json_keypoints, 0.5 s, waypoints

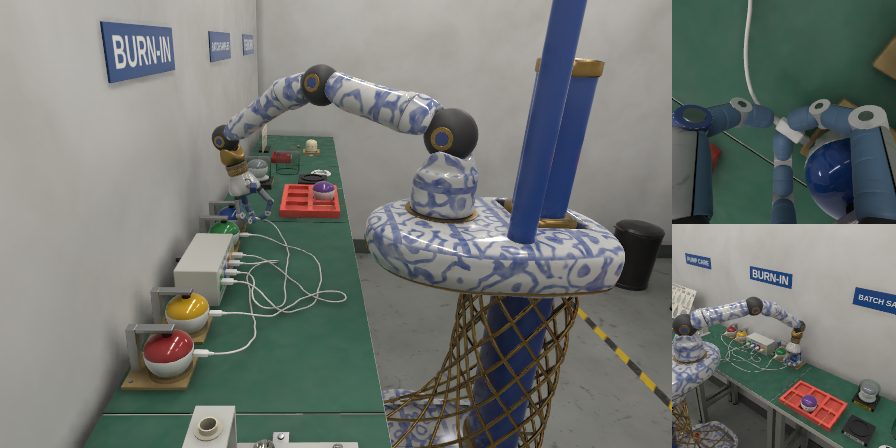R 511 -300 39, -32 2 -95, 95 -4 -32, 14, tips 0 -18 133, 12 6 132, -12 6 132. Base. Camera 349 953 535, -5 -93 -37, -100 4 4
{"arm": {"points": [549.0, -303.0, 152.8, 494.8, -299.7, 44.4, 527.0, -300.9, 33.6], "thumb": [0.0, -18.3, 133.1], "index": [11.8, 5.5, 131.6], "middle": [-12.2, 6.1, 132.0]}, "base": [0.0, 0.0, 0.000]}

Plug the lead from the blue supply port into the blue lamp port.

{"arm": {"points": [555.5, -305.8, 148.5, 507.5, -302.8, 38.1, 526.6, -303.7, 31.6], "thumb": [0.0, -13.8, 130.4], "index": [6.6, 3.5, 128.7], "middle": [-6.4, 3.5, 129.1]}, "base": [0.3, 0.0, 0.000]}
